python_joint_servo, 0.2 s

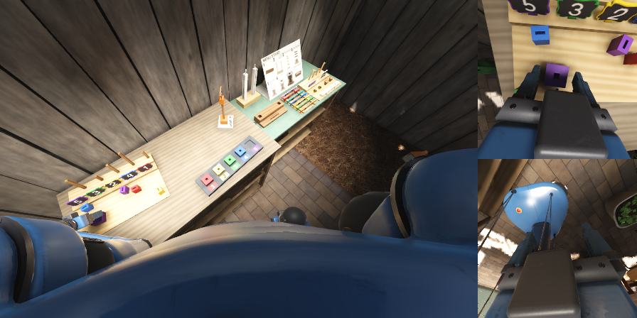R joints -9 -48 135 0 -86 9, 150 -205 856, 1 0 -100, 0 -100 0, 94. L joints 73 11 86 23 -82 -55, 304 657 867, 45 14 -88, 31 -95 0, 66. Torso joints 741. Base. Camera 94 -9 1648, 47 -7 -88, -14 -99 0
right.servo_j([-0.159, -0.841, 2.350, 0.000, -1.504, 0.160])
right.gripper.move(0.094)
left.servo_j([1.278, 0.200, 1.509, 0.402, -1.429, -0.966])
left.gripper.move(0.066)
torso.move(0.741)
base.move(0.000, 0.000, 0.000)

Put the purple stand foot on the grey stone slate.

left.servo_j([1.277, 0.199, 1.501, 0.401, -1.420, -0.968])
